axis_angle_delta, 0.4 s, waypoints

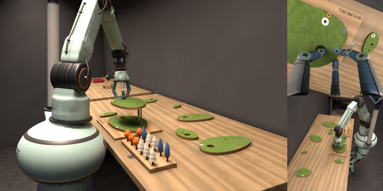R 292 312 122, -2 -10 -100, 20 98 -10, 30, tips 0 -30 147, 18 12 145, -14 10 143. Base. Camera -152 -1023 397, 39 90 -19, 92 -40 -4

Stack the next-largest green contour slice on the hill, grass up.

position: 0.1 0.0 -0.7; rotation: 0.12 -0.10 -0.99 1.4; gripper: 1.4; thumb: 0.0 1.8 -0.8; index: -0.1 -1.3 -0.3; middle: -0.1 -1.0 -0.2
base: 0.0 0.0 0.0
